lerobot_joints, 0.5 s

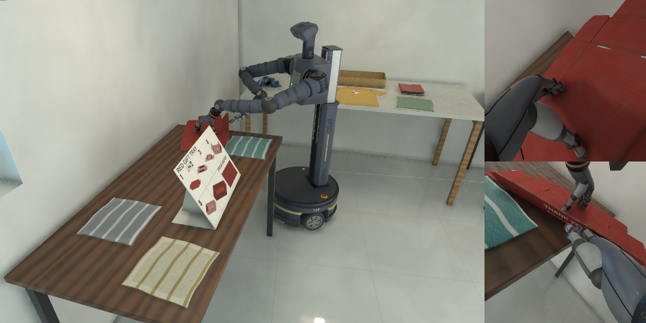R joints 77 24 -106 122 22 -79 118, 453 21 799, 11 27 -96, 99 -4 10, 32, tips 56 104 74, 27 143 97, 7 158 96, -18 145 98, -40 123 85. L joints 75 16 -85 56 70 -46 11, 712 46 796, 1 0 -100, -85 53 -1, 96, tips 16 15 120, 21 -106 124, 4 -107 125, -13 -107 121, -28 -104 102. Torso joints 614. Base. Camera 920 1997 1703, -19 -85 -50, -97 22 -1
{"right_j1.pos": 77.2, "right_j2.pos": 24.0, "right_j3.pos": -106.2, "right_j4.pos": 121.5, "right_j5.pos": 22.4, "right_j6.pos": -78.8, "right_j7.pos": 117.7, "right_grip.pos": 33, "right_thumb_x.pos": 55.6, "right_thumb_y.pos": 103.6, "right_thumb_z.pos": 74.4, "right_index_x.pos": 26.7, "right_index_y.pos": 143.4, "right_index_z.pos": 96.5, "right_middle_x.pos": 6.6, "right_middle_y.pos": 157.9, "right_middle_z.pos": 96.5, "right_ring_x.pos": -17.8, "right_ring_y.pos": 144.9, "right_ring_z.pos": 97.5, "right_little_x.pos": -39.9, "right_little_y.pos": 123.5, "right_little_z.pos": 84.9, "left_j1.pos": 75.0, "left_j2.pos": 16.0, "left_j3.pos": -84.5, "left_j4.pos": 55.7, "left_j5.pos": 70.5, "left_j6.pos": -45.9, "left_j7.pos": 11.0, "left_grip.pos": 100, "left_thumb_x.pos": 15.9, "left_thumb_y.pos": 14.9, "left_thumb_z.pos": 120.3, "left_index_x.pos": 21.3, "left_index_y.pos": -105.7, "left_index_z.pos": 124.0, "left_middle_x.pos": 3.9, "left_middle_y.pos": -106.7, "left_middle_z.pos": 124.5, "left_ring_x.pos": -12.5, "left_ring_y.pos": -106.7, "left_ring_z.pos": 121.2, "left_little_x.pos": -28.1, "left_little_y.pos": -104.2, "left_little_z.pos": 102.3, "t1.pos": 613.9, "forward.pos": 0.0, "left.pos": 0.0, "turn_left.pos": 0.0}

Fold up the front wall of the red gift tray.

{"right_j1.pos": 78.5, "right_j2.pos": 18.9, "right_j3.pos": -112.4, "right_j4.pos": 116.6, "right_j5.pos": 16.3, "right_j6.pos": -71.9, "right_j7.pos": 110.2, "right_grip.pos": 34, "right_thumb_x.pos": 56.2, "right_thumb_y.pos": 103.3, "right_thumb_z.pos": 74.9, "right_index_x.pos": 26.7, "right_index_y.pos": 143.5, "right_index_z.pos": 96.5, "right_middle_x.pos": 5.7, "right_middle_y.pos": 159.0, "right_middle_z.pos": 91.2, "right_ring_x.pos": -17.1, "right_ring_y.pos": 145.6, "right_ring_z.pos": 96.9, "right_little_x.pos": -40.2, "right_little_y.pos": 123.0, "right_little_z.pos": 85.8, "left_j1.pos": 74.1, "left_j2.pos": 16.4, "left_j3.pos": -84.8, "left_j4.pos": 56.1, "left_j5.pos": 70.0, "left_j6.pos": -44.9, "left_j7.pos": 11.2, "left_grip.pos": 94, "left_thumb_x.pos": 14.8, "left_thumb_y.pos": 13.4, "left_thumb_z.pos": 122.0, "left_index_x.pos": 21.4, "left_index_y.pos": -106.7, "left_index_z.pos": 124.0, "left_middle_x.pos": 4.2, "left_middle_y.pos": -100.4, "left_middle_z.pos": 125.9, "left_ring_x.pos": -12.4, "left_ring_y.pos": -105.9, "left_ring_z.pos": 121.9, "left_little_x.pos": -28.5, "left_little_y.pos": -104.2, "left_little_z.pos": 102.0, "t1.pos": 614.4, "forward.pos": 0.0, "left.pos": 0.0, "turn_left.pos": 0.0}
